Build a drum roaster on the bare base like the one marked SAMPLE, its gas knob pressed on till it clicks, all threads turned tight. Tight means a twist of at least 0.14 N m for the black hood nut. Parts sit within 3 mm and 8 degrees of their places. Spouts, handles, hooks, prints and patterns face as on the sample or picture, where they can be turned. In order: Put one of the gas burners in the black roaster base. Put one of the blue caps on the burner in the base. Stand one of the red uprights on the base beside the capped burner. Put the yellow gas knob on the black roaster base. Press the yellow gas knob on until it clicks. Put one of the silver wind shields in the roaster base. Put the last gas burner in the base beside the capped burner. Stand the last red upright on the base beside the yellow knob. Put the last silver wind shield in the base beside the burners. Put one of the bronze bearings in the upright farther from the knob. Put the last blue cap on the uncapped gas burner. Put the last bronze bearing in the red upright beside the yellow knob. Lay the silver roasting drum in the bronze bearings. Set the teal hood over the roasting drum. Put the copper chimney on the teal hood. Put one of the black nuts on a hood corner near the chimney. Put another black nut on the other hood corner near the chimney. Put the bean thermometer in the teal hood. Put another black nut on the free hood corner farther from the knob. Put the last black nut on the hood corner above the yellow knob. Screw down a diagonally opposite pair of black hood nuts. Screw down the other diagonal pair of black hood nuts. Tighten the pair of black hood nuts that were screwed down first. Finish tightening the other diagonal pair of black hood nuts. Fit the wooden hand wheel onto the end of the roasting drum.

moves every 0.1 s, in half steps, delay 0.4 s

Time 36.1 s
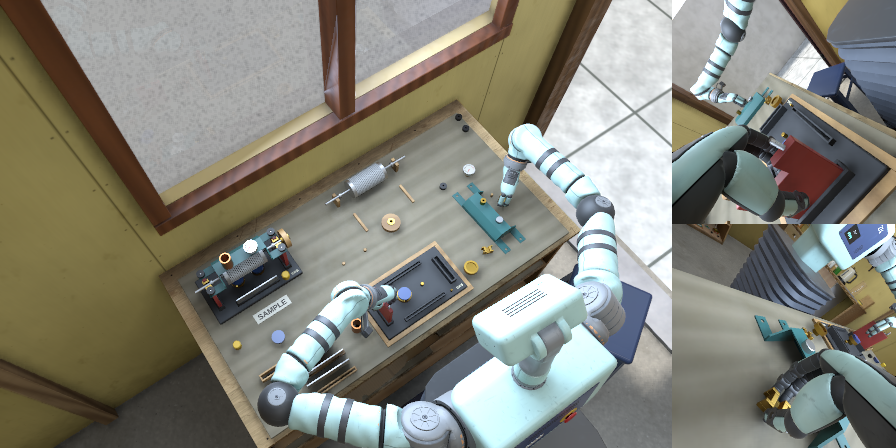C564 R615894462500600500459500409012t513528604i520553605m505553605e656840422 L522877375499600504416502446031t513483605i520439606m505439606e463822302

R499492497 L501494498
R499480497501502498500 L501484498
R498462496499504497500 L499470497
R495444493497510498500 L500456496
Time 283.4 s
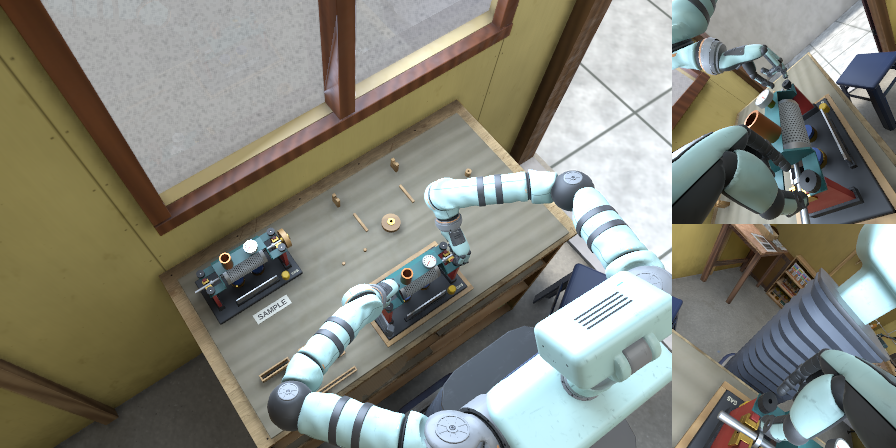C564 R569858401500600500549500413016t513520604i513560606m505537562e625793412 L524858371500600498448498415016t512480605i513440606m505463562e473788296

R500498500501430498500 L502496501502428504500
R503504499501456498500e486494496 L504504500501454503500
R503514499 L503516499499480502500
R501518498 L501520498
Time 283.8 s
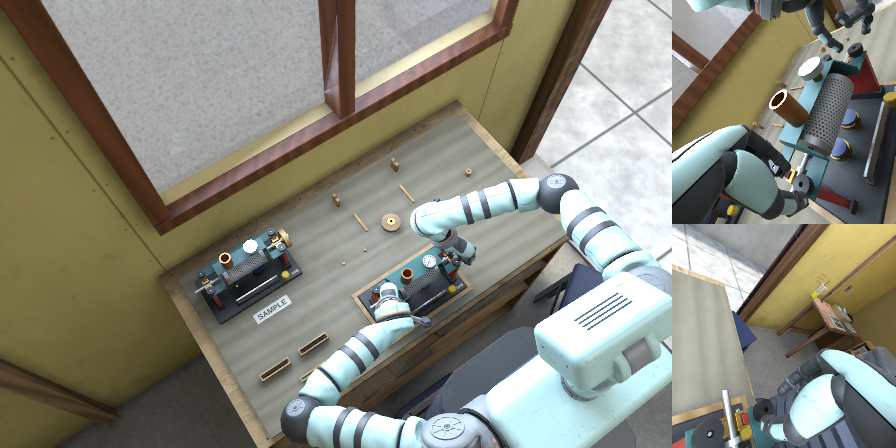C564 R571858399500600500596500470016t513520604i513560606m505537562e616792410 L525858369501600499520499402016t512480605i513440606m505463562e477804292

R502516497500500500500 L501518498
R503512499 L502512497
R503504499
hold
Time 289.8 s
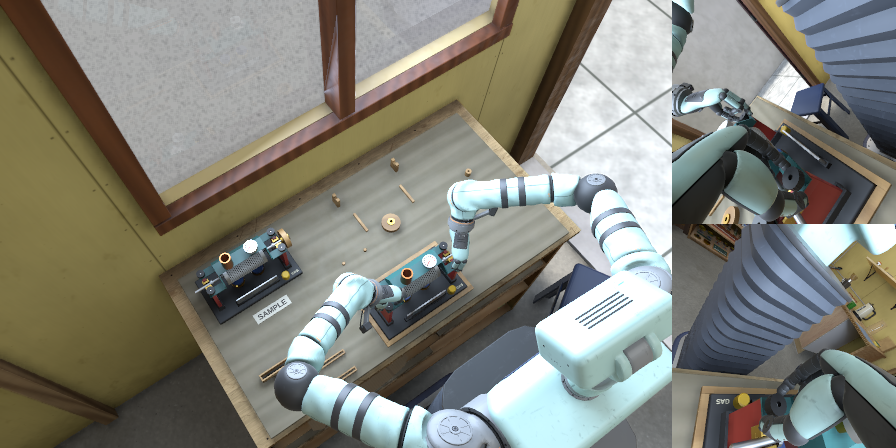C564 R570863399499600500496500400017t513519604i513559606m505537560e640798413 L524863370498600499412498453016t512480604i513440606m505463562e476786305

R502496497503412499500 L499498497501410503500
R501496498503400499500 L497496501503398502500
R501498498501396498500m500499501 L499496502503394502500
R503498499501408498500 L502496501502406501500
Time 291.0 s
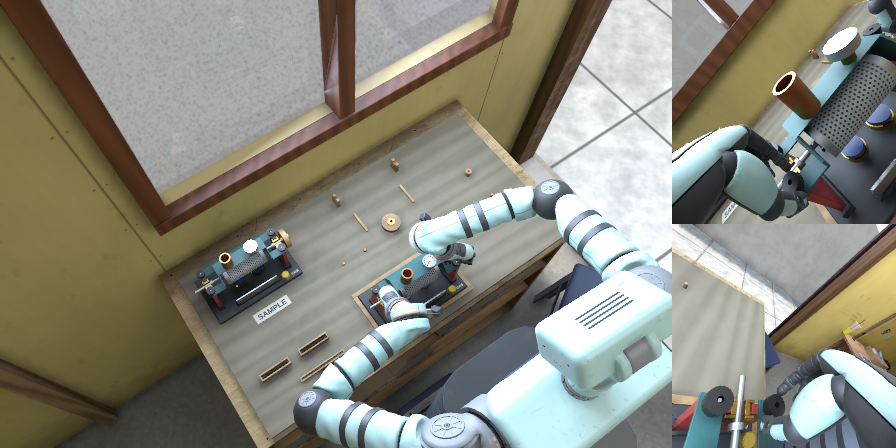C564 R571863399499600500600501498016t513519604i513559606m505536562e614795408 L525863370500600500547500412016t512480604i513440606m505464562e483811296

R501498498500496500500t500505500i500494499 L501498498500496500500t500495500i500507500
R501498498500494500500i500494500 L504498498500494500500
R503498499500494500500t500504500 L503498499500494500500t500501500i500505500
R503498499500496500500t500501500i500501500 L503498499500496500500t500501500i500507500
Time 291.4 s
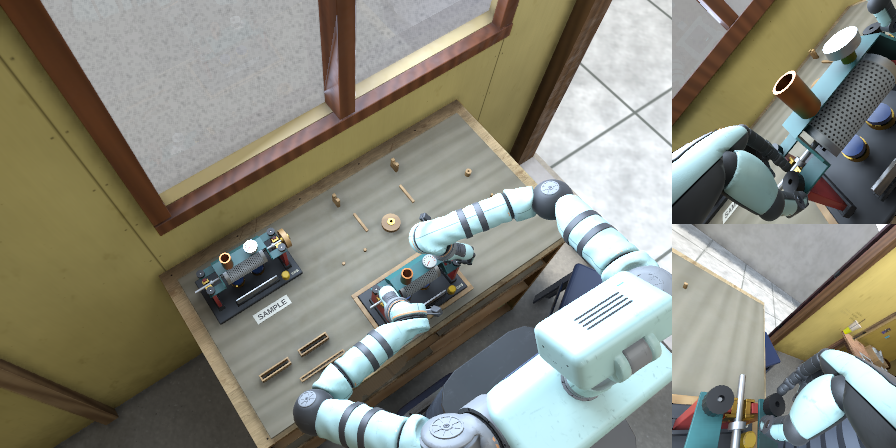C564 R570863399499600500600501497016t513519604i513559606m505536562e614795408 L525863370500600500547500412016t512480604i513440606m505464562e483811296

Rt500505499i500496499m500500499 Lt501496499i500505499
R501498498500504500500t500509497i501492497m500500497 L501498498500504500500t501491498i501509497m500500498e496490502
R501498498500506500500t501511497i502490497 L501498498500506500500t502488497i502511495m500500497
R503498499500510500500m500500497 L503496499502510501500t501492498i501507497
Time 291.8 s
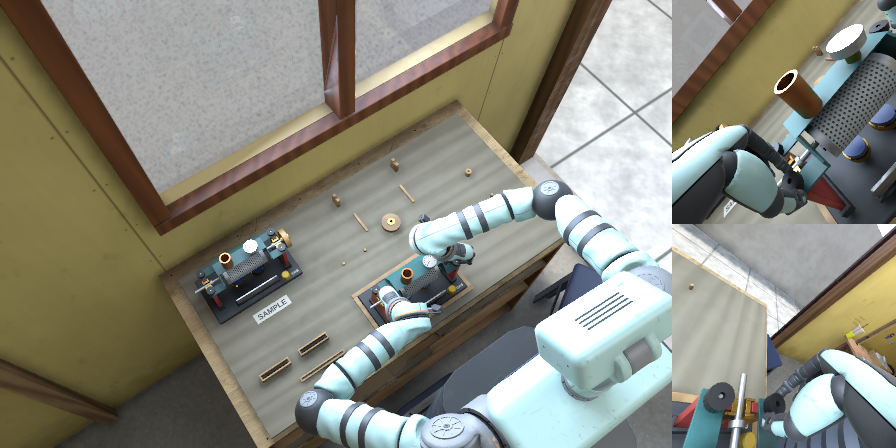C564 R570863399500600500600500501010t513522605i513555606m505536562e614795408 L525863370500600500551500414011t512479605i513447606m505464562e483812297

R504496498500528500500t501511498i501489497m500500497 L504496498500528500500i501506498m500500497
R501496498500552500500i501489497 L502496497500552500500m500500497
R503498499500580500500i501490497m500500497 L503498499500580500500
R503498499500600500500 L503498499498602499500i501508498m500500497
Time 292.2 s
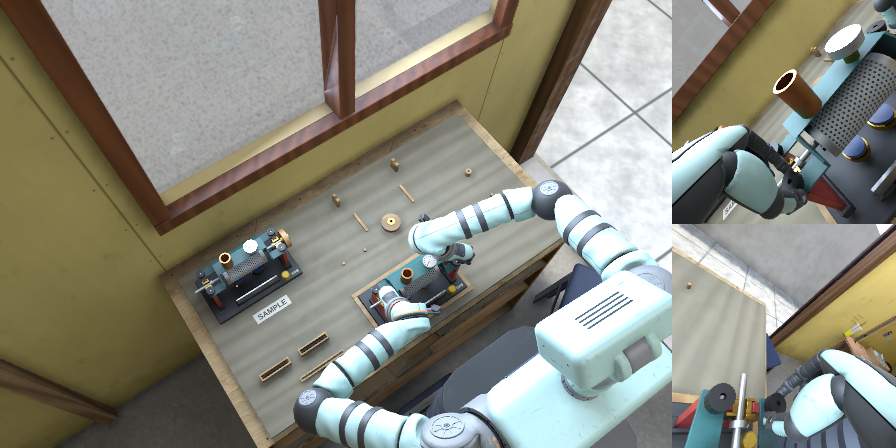C564 R570863399500600500600500498009t512524604i513554605m506536560e614795408 L525863370500600500548500412009t512478604i513449605m505463560e483811297

R501498498500604500500 L504496498498606499500t500492498i502510497e468402516
R503498499499598502500t503511497m500500498 L504496498499602497500t500491498i502511497m500500498
R503496499499584502500 L504496498499586497500t500490498i502512496m500500498e498388566
R503496499500566500500 L500494500501566498500i502513496m500500498
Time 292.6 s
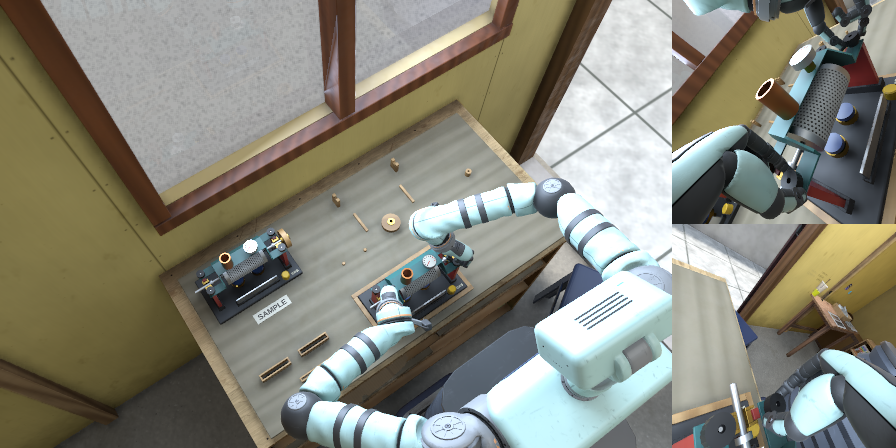C564 R570863399500600500588500452008t511524604i513553605m506536557e615795409 L525863370499600499502499400009t513477604i513448605m505463557e478803294

R503498499500554500500m500501498 L497496501502554501500t501489497i502512496m500499498e510470534
R503498499499552502500 L498496499501552503500
R502498497499562502500 L500496496500564500500t498489497
R501498498500586500500 L501498498498588499500
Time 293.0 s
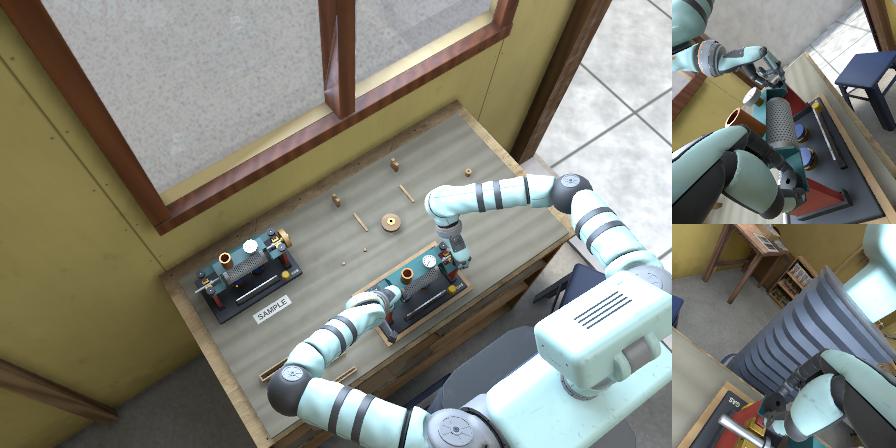C564 R570863399500600500537500407008t512524604i513553605m506536555e625796412 L525863369500600499437499423009t512477604i513448605m505463555e473781302

R501498498500604500500 L501496498498608499500
R503498499502612501500 L502496497498616499500
R503498499502612501500t504511497 L501496498500614500500e550514576
R503498499501606503500 L501496498500610500500
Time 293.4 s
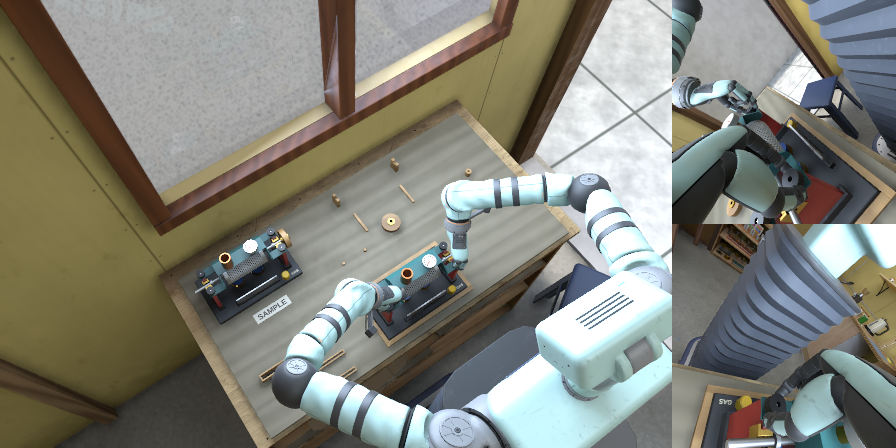C564 R570863399500600500490500400008t511524604i513553605m506537553e636797413 L525863369499600500409499458008t514476604i513447606m505462553e475781305

R502498497501600503500e553498489 L501496498499606502500
R503498495500602500500e548536475 L501496498499606502500
R503498495500606500500 L501496498499610502500
R502498497502610501500 L498496499501614503500
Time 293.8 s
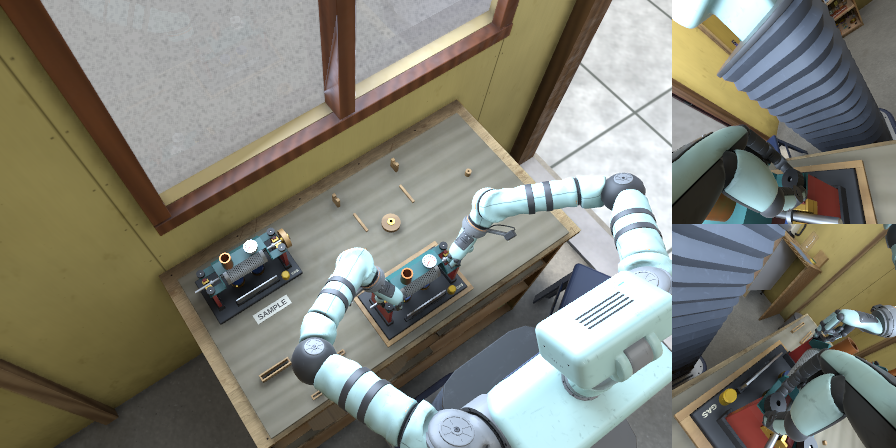C564 R570863400501600501419501441008t512525604i513554605m506537553e654796412 L525863369500600500409500540008t514475604i513447606m505462553e483789317

R501498498503612502500 L498496499501612503500t498491498
R500498500503594502500 L500496500499594502500
R500496500504568500500 L500496500499570502500
R501496498503538499500 L500496500501540503500
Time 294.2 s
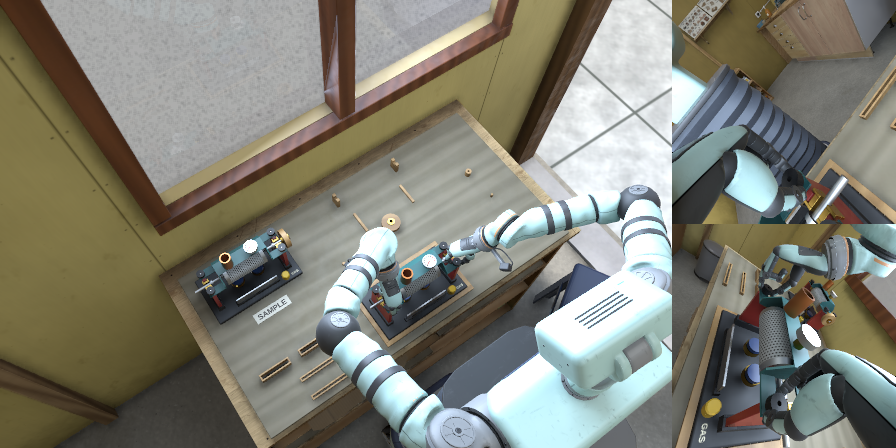C564 R570863399502600499401502516008t513525604i513554605m506537553e664802408 L525863369501600500466500594008t514475604i513447606m505462553e495789330

R501496498503514499500
R501498498 L500496500502504501500
hold
hold
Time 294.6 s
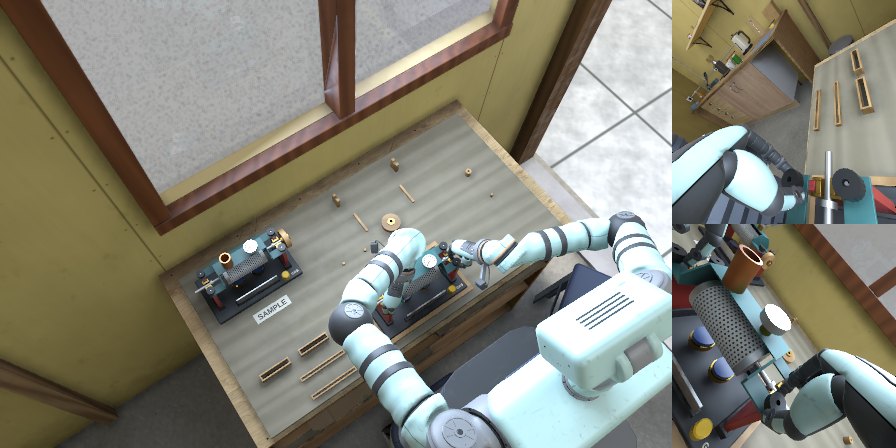C564 R570863399500600499429500571008t514525604i513554605m506537553e661819399 L525863369501600499527501596008t513475604i513447606m505462553e501789335

hold
hold
Rt500509498
R499498497
hold
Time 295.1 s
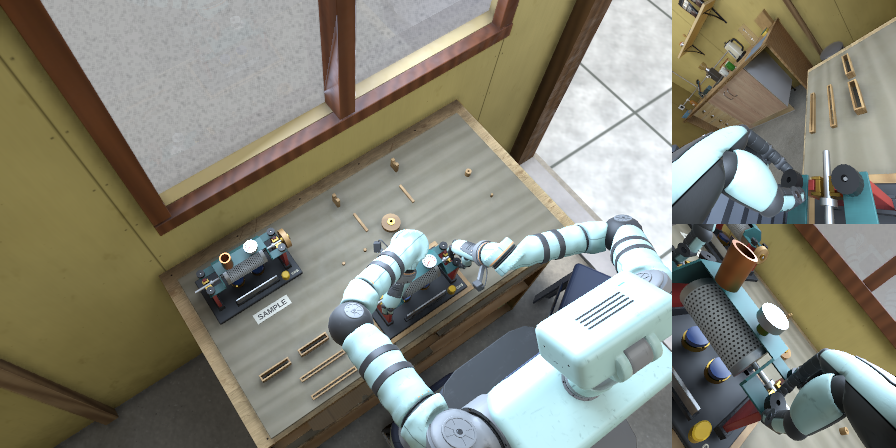C564 R570863400500600500431500573008t514525604i513554605m506537553e660820398 L525863369500600500530500595008t512475604i513447606m505462553e501789335

hold
R499498497500504500500t501508498i501491498 L503496499500502500500t500493498i501511497
R499498497500502500500t500503499i500497499 Lt500497499i500504499
R501496498500482500500t500499500i500501500 L500496500502482501500t500501500i500499500
R501498498500456500500i500501500 L501496498502456501500
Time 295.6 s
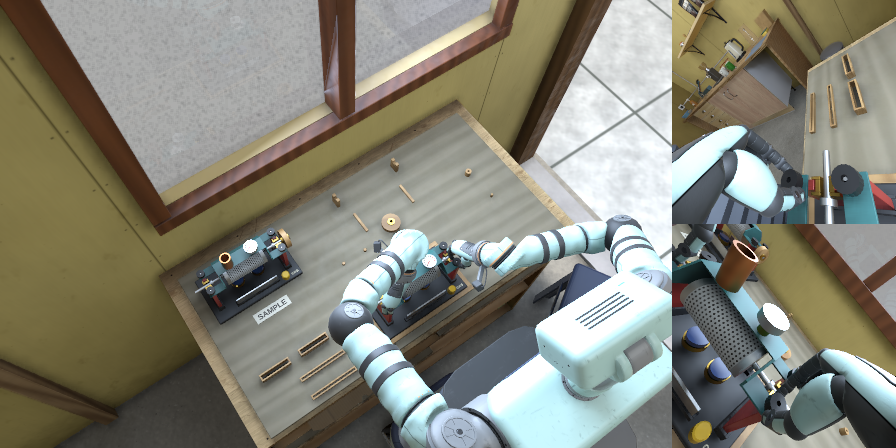C564 R570863399500600500431500573008t513525604i513554605m506537553e660821398 L525863369500600500530500595008t512475604i513447606m505462553e501789335

R501498498500428500500t500498500i500502500 L501496498500428500500t500502500i500499500
R499498497500406500500t500498500i500502500 L501496498500408500500t500503500i500498500
R499496497498396499500t500497500i500503500 L501498498500400500500t500505500i500495499m500500501e469498474
R501496498498396499500t500497500m500500501 L499498497500396500500t501503500m500501504
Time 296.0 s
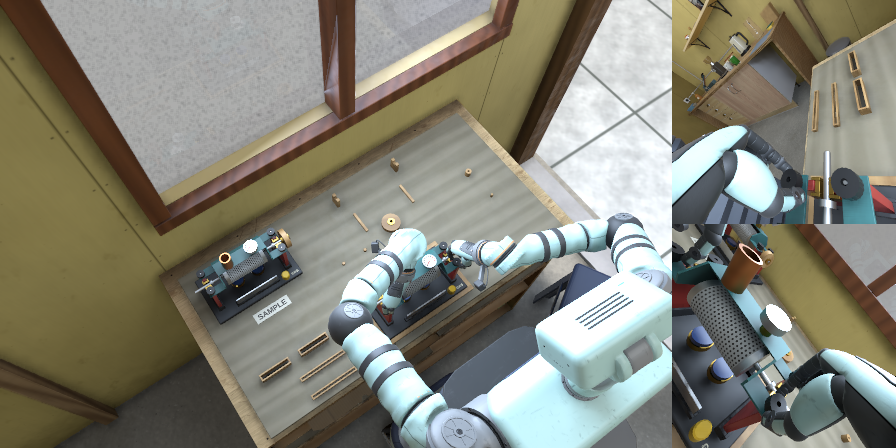C564 R570863399500600500425500566010t513524604i513555605m506537553e660819398 L525863369500600500521500598010t512476604i513445606m505462553e501789335

R500494500499398502500m500499503e467434536 L498498496500396500500i500497499m500502506
R497494501499398502500m500500505 L498498496503396499500i500499500m500501506
R498494499497396501500m500500505 L499498495503396499500i500501500m500500505
R499492495497394501500m500500505 L500498496501396498500m500499504e450498431
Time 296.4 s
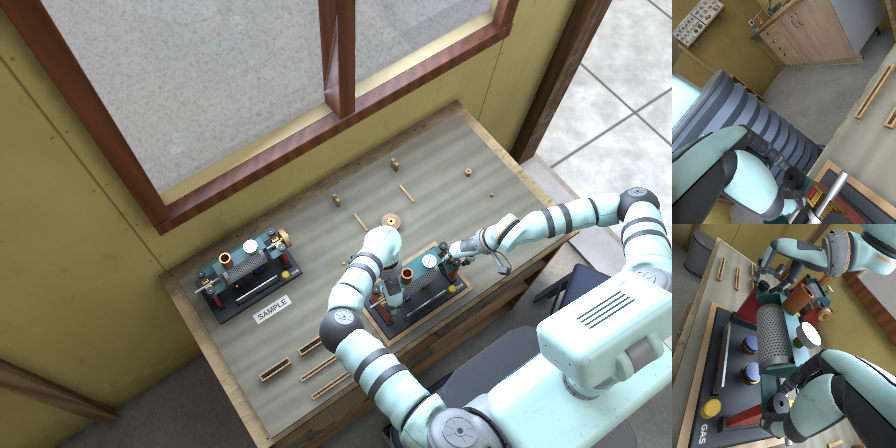C564 R570864399502600500400502501014t513521605i513558605m506537553e664804407 L525863370499600500453500588015t511480604i513442606m505462553e496789332

R499494495497394501500m500500505 L500498496501396498500
R500496496498396499500m500499503 L499498497502398501500
R502496497500396500500m500500502 L499500497502396501500e468464451
R501496498500398500500 L501498498503400499500
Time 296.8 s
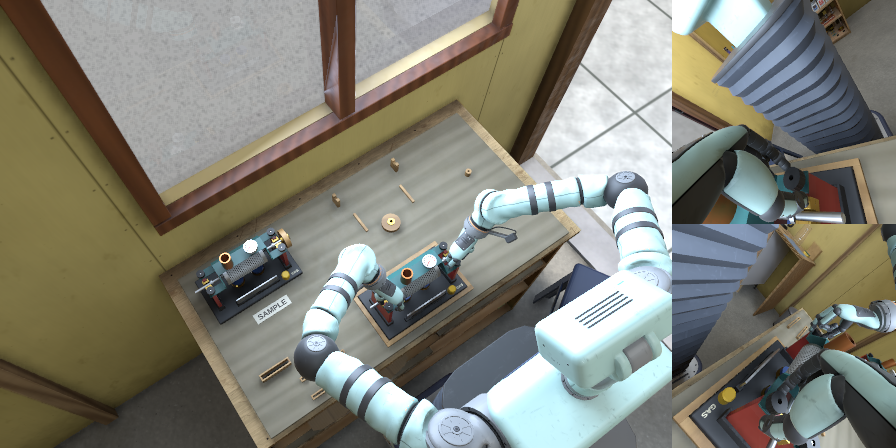C564 R570864400501600501428501431016t513520604i513559605m506537558e655795413 L525863370499600500404499528016t512480604i513440605m505464560e484789319

R501496498501418498500 L502496497503420499500e496420514
R501496498501440498500 L506496494501442498500e501446514
R503496499501448498500 L509496496499452497500e490522473
R503496499503450499500 L508496498501452498500e486574445
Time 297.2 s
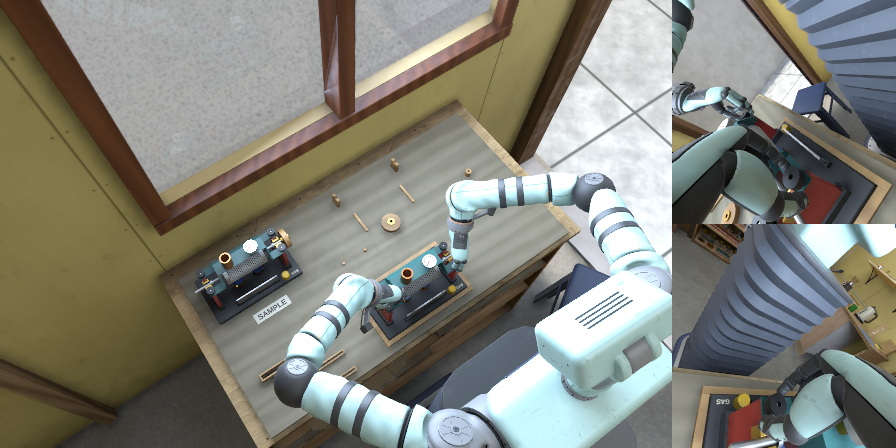C564 R570863399499600500498500400015t513519605i513559605m506536562e638797413 L524863370498600499413498451016t512480604i513440605m505463562e476784306

R500496496503436499500 L501498498502434501500
R500498496500414500500 L497498498502412501500
R501498498500400500500 L498496499502398501500
R503498499501398498500 L500496500502394501500
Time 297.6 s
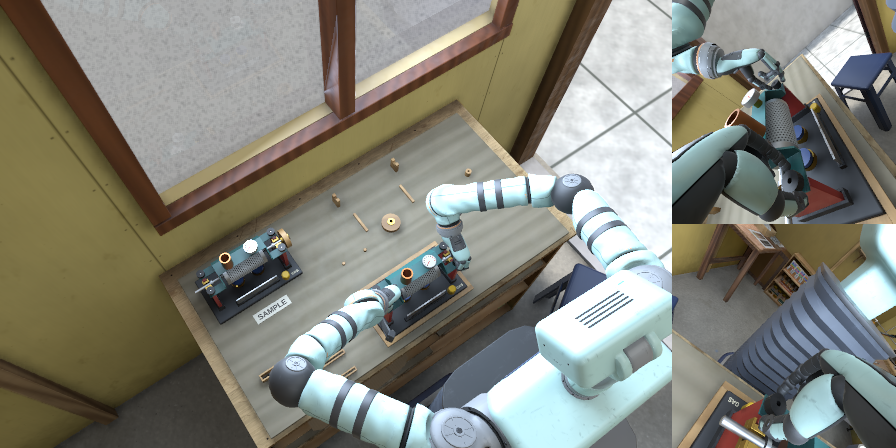C564 R570863400500600500544500410016t513519605i513559605m506537562e626796412 L526863370500600499443499418016t512480604i513440605m505463562e474777305

R504498500503412499500 L503496502503410502500
R503498499500434500500 L504496500502432504500e532550524
R503496499500462500500 L505498499501460503500
R503496499500486500500
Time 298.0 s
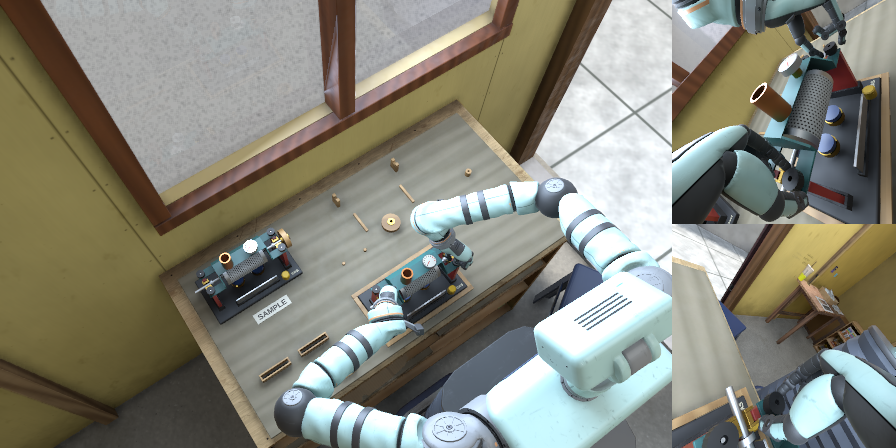C564 R570863399500600499590500457016t513519605i513559605m506537562e616795409 L524863369501600499506499400016t512480604i513441605m505463562e475797295

hold
hold
L501498498500500500500
R501498498
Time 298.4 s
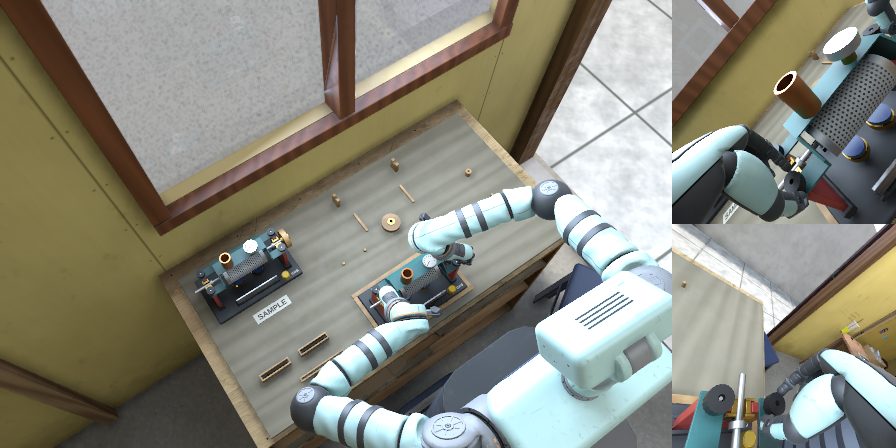C564 R570863399500600500600500497016t513519605i513559605m506537562e613795408 L525863370500600501547501412016t512480604i513441605m505463562e481808298

L503498499e504508498
Le516536481
Le531562467
Le540570463
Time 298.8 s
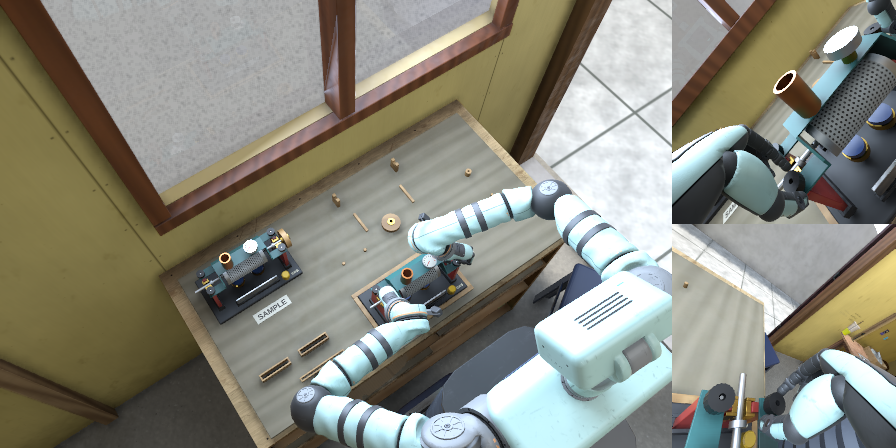C564 R570863399500600500600500498016t513519605i513559605m506537562e613795408 L525863370500600501547501412016t512480604i513441605m505463562e482809298

L501498498500500500500e549570464
Le551562469
hold
Le512512495
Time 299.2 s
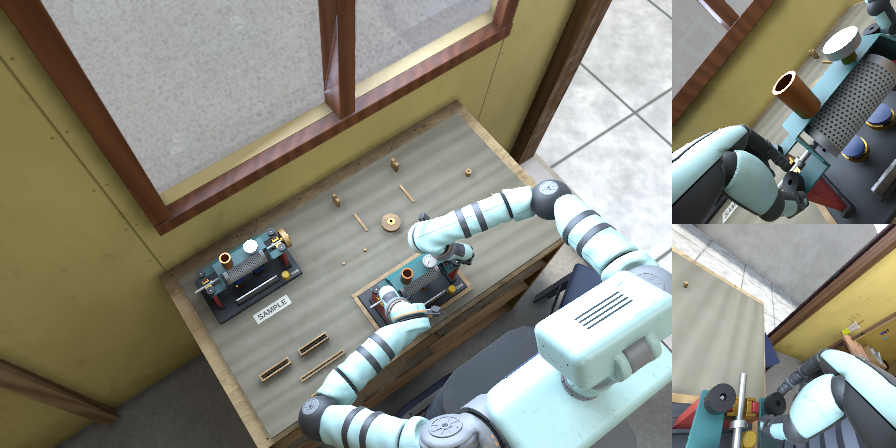C564 R570863399500600500600500497016t513519605i513559605m506537562e613795408 L525863370500600500547500412016t512480604i513441605m505463562e485816294

hold
hold
hold
R503498499502496501500t500505500i500496500 L504496498500496500500t500496500i499504500
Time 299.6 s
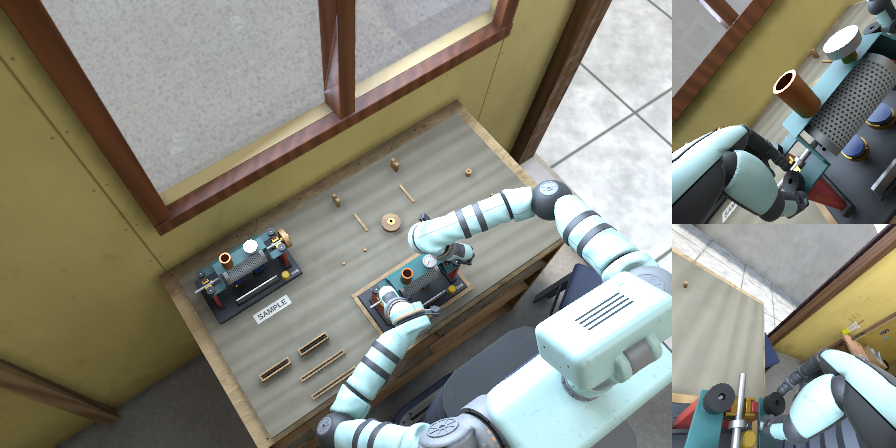C564 R570863399500600500600500497016t513519605i513559605m506537562e613795408 L525863370500600500547500412016t512480604i513441605m505463562e494828288

R503498499502494501500i500495500 L504496498500494500500
R502498497500494500500i500495500 L504496498500494500500t500496500i500504500
R502498497500494500500t499504500i500495500 L501498498502494501500t500501500i500505500
R501496498500498500500t499501499i500498499 L501498498502498501500i500505500
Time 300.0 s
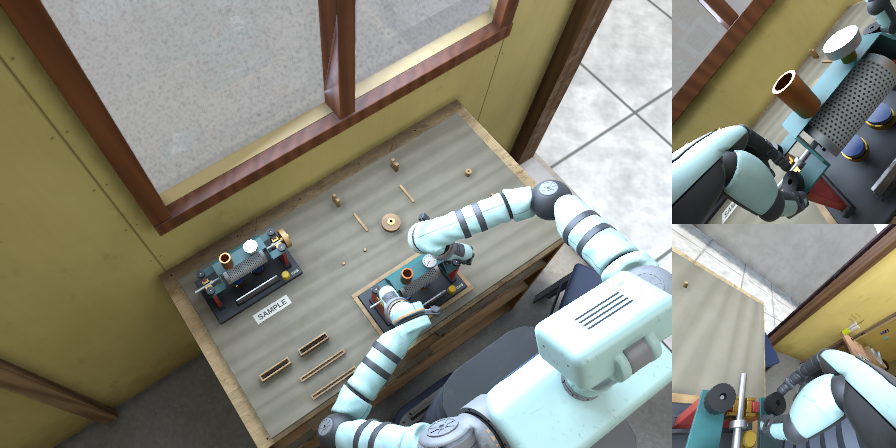C564 R570863399500600500600500498016t513520605i513559605m506537562e613795408 L525863370500600500547500412016t512480604i513441605m505463562e494829287

R503496499500504500500t500506498i501494498 L503498499500504500500i500505500
R503498499500508500500t501510497i502490497m500500497 L503498499500506500500t500497500i500502500
R501498498500510500500t501512497i502489497 L501496498500510500500t501493499i501506498m500500499
R501496498500528500500 L502496497500528500500t501494499i501504498m500500497
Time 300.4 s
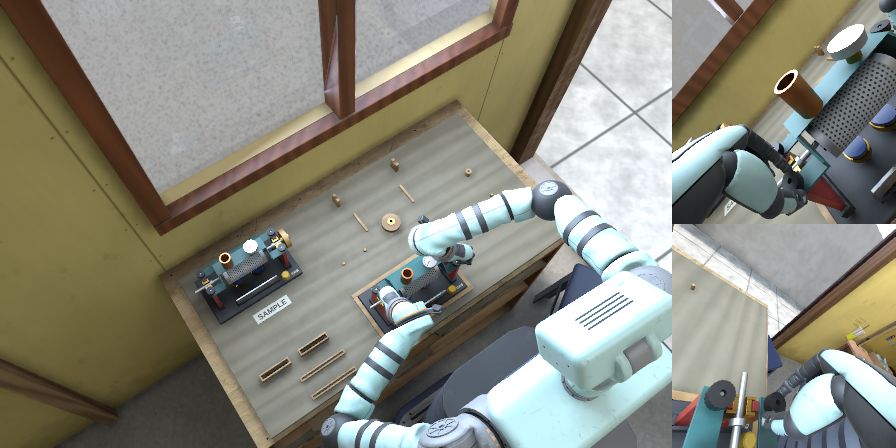C564 R570863399500600500600500502010t513523605i513555606m506537562e613795408 L525863370500600500551500414012t512479605i513446605m505463562e496830287

R501496498500552500500m500500497 L501498498500552500500t501493499i501506498
R501496498500580500500 L501498498498580499500i501507498m500500497
R501496498502602501500t501507498i500494498m500500497 L502498497498604499500t499493498i501508498m500500497
R501496498501612503500t501504499i500497499m500500497 L504498498500614500500t499492498i501509498
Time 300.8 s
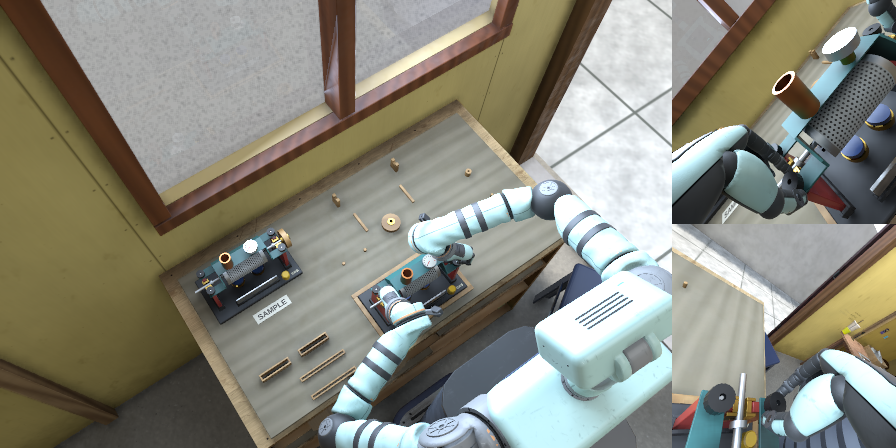C564 R570863399500600500600500494008t513524604i513553605m506537559e613795408 L525863370500600500544500410010t513478604i513447605m505463562e495829287

R503498499499614502500 L501496498500616500500t499491498i502511497m500500497
R503498499499610502500t502505499i501496499 L498496499499612497500t500490498
R503496499499610502500t502507498i500494498 L500496500499608497500t500489497i502513496m500500498
R504496498499610502500t503509498i501493498m500501499 L500496500500610500500m500500498e517496561
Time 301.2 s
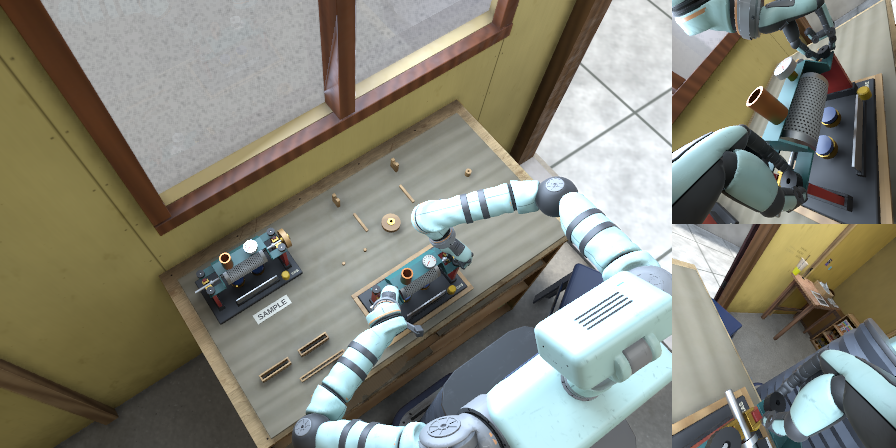C564 R570863399500600501575501434008t512524604i513554605m506537556e616794409 L525863369499600499480499402009t514476604i513447605m505463558e482815285

R504498498499612502500t503510498i501492498 L500496500498616499500m500500498
R501498498499614502500t503511497i501491498m500501499 L501496498499618497500
R503498499500614500500t503512497m500500499 L503496499498616499500t497490497i502512496m500499498
R503498499502612501500t503511497 L503496499499614502500
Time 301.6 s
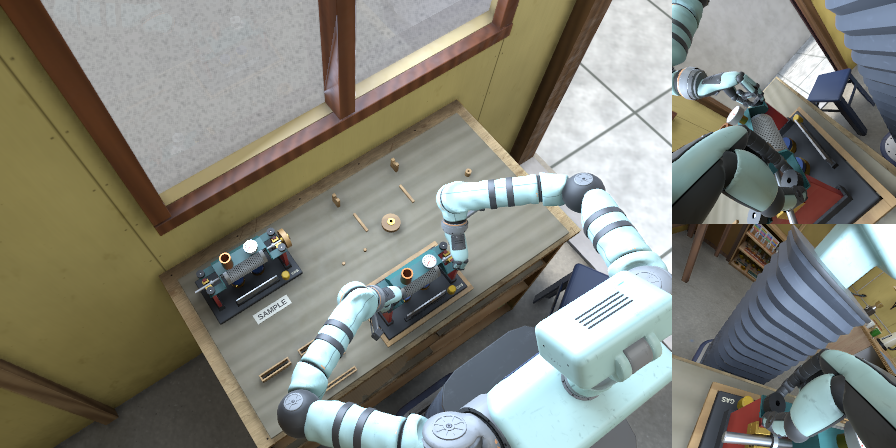C564 R570863399500600501499501400009t512524604i513553605m506537555e632797413 L525863369499600500414499449008t514476604i513448605m506463556e476800294

R502498497501608503500i502490497e559494491 L500496500500612500500
R502498492501604503500e555544470 L500496500500610500500
R501498494501604503500e545582455 L502496501499608502500
R502498497502608501500 L503494499498610503500
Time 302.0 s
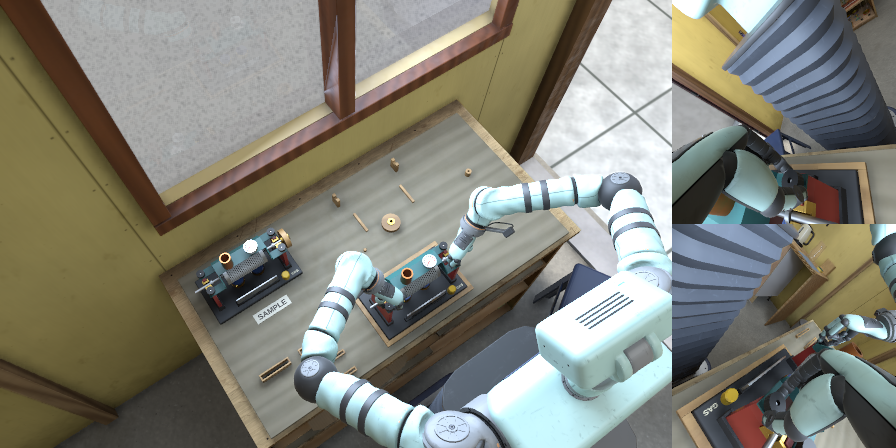C564 R570863400502600501423502436008t513525604i513554605m506538553e652796413 L525863369500600500406500534008t514476604i513448605m506462553e483800311

R500498496502612501500 L501494498499612502500
R499496497503600502500 L500496500499600502500
R499496497504578500500 L503496499501578503500
R499496497504548500500 L503494499502548501500
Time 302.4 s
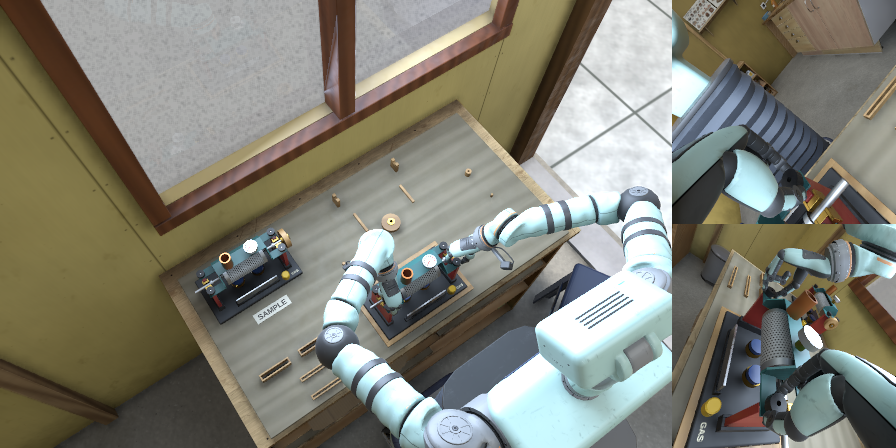C564 R570863399501600499401501511008t512525604i513554605m506538553e664803407 L525863369501600500461500592008t514475604i513447605m506462553e494798326

R499496497503520499500 L503496499500522500500
L503496499
hold
hold
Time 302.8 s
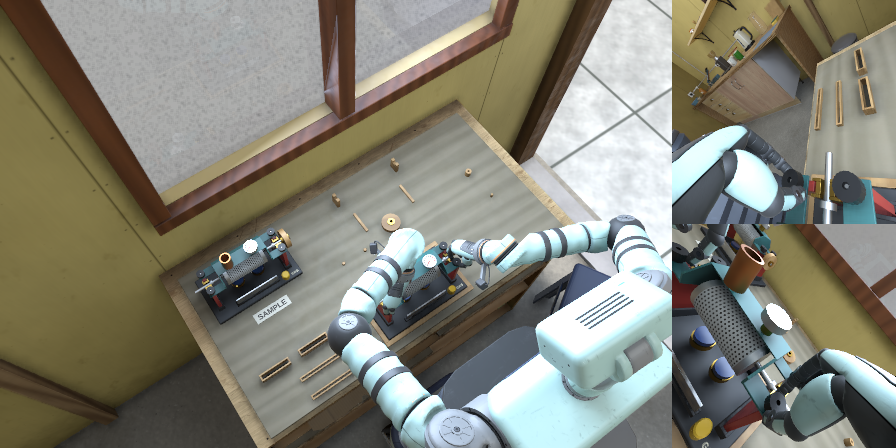C564 R570863400500600499429500570008t513525604i513553605m506538553e661820397 L525863369500600500525500597008t513475604i513447605m506462553e500797332

Rt501505499i500495499 Lt499496499i501506499
R499496497501504498500t500499500i500501500 L503496499500504500500t500501500i500499500
R499496497500492500500 L503496499500492500500
R499498497502466501500t500498500i500502500 L501496498502468501500t500502500i500499500
R502498497500438500500t500498500i500502500 L501496498502438501500t500502500i500499500
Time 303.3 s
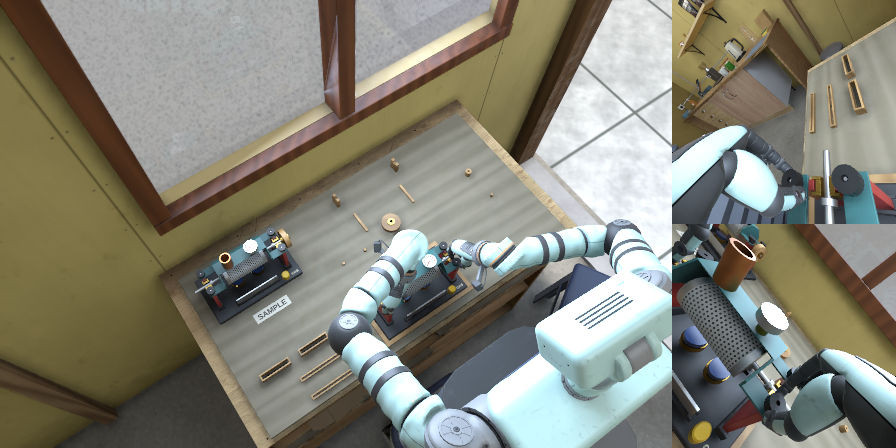C564 R570863400500600500432500574008t513525604i513553605m506538553e660823396 L525863369500600500530500595008t513475604i513447605m506462553e500797332

R502498497498414499500t500497500i500503500 L502498497500414500500t500504500i500497500
R500498496498400499500 L501498498501400498500i500497499
R501496498500396500500i500502500 L501498498501398498500t500502500i500497499m500500501
R500494500500394500500i500501500m500499503 L499498497501396498500m500501504
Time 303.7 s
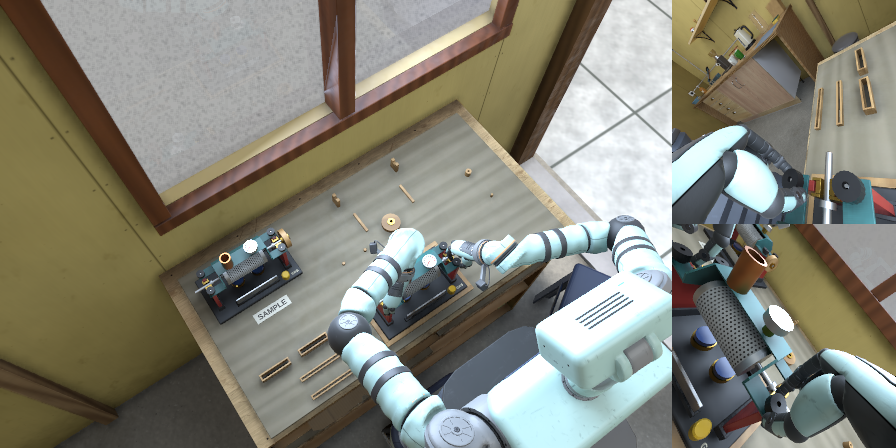C564 R570863399500600500421500561011t512523604i513556605m506538553e661821397 L525863369500600500514500599011t513477604i513444606m506462553e500797332

R499494502500396500500i500501500m500499506 L498496496501396498500t500501500i500499500m500502506
R497494501499398502500e450486517 L498498496500396500500m500502506
R498494496497396501500m499500505 L500498496500398500500m500501506
R500494496498394499500m499500504 L500498496501398498500
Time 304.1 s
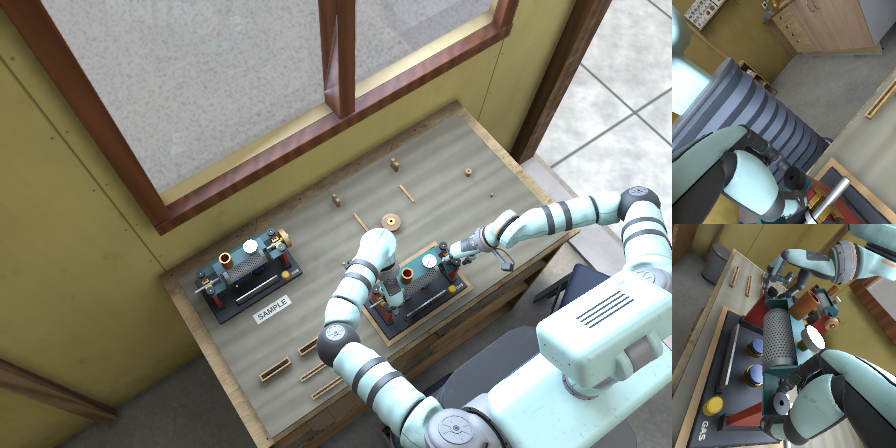C564 R571864399501600501400501491015t512520604i513558605m506537553e664804407 L526863370499600500443500582016t513480604i513441605m506462553e494797327

R500496496498394499500 L499498497503396499500
R500496496498394499500 L499498497503396499500
R502496497501396498500 L500498496503396499500
R501498498503396499500 L502498497502396501500
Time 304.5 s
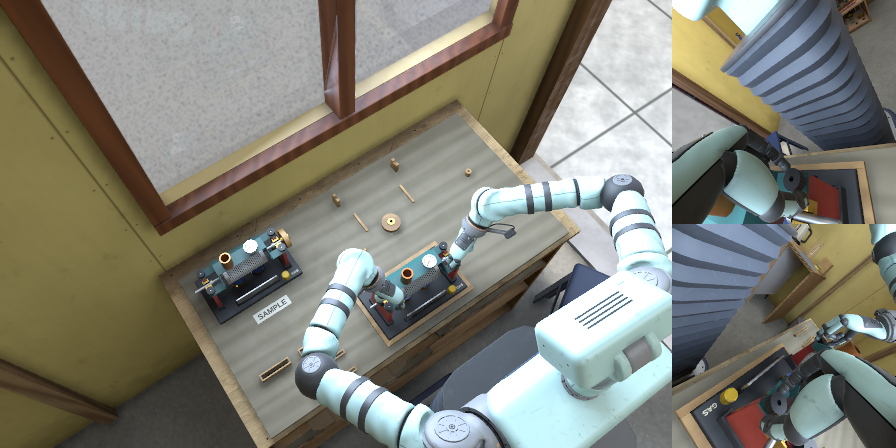C564 R570863399500600501436501423015t512520604i513559605m505536560e654798412 L525863370499600499401499517016t513480604i513440605m506464560e484800312

R503498499501394498500m500500501 L504496498503398499500
R503496499501394498500 L506496497503398499500
R503496499503396499500 L505496499503398499500
R503498499503396499500 L503496499502396501500
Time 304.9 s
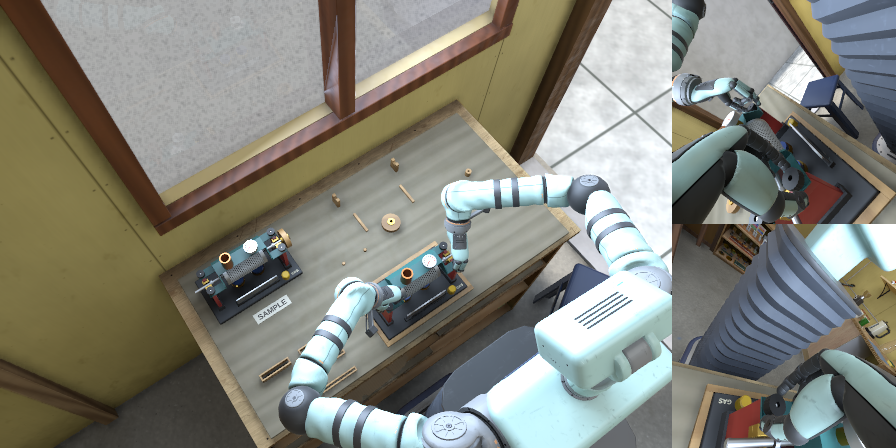C564 R570863399499600500510500401015t512520604i513559605m505536562e636798412 L525863370499600499419498441016t513481604i513440605m506464562e477800296

R503498499503396499500 L500496500502396501500
R502498501503408499500 L502496501503408502500
R502496501503430499500 L503496499502430504500
R503496499503458499500 L503496499500456504500
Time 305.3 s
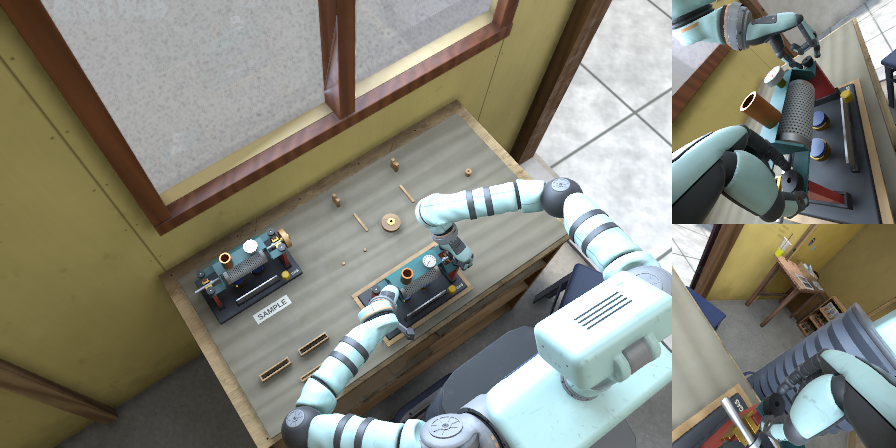C564 R570863399499600499578500438015t512520604i513559605m505536562e620797410 L525863369501600499484499401016t513481604i513440605m506464562e478807287

R503498499
hold
L501498498500500500500
R501498498500500500500
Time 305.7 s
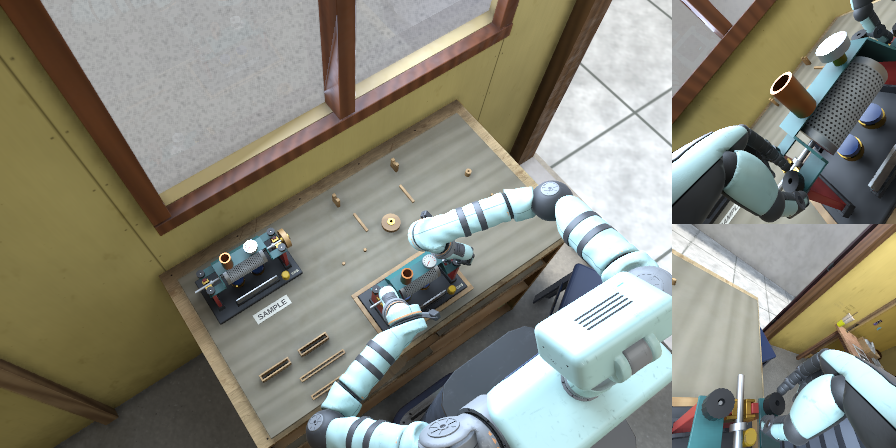C564 R570863399500600500600500494015t512520604i513559605m505536562e614796408 L525863370501600501544500410016t513481604i513440605m506464562e489823288

hold
hold
hold
hold
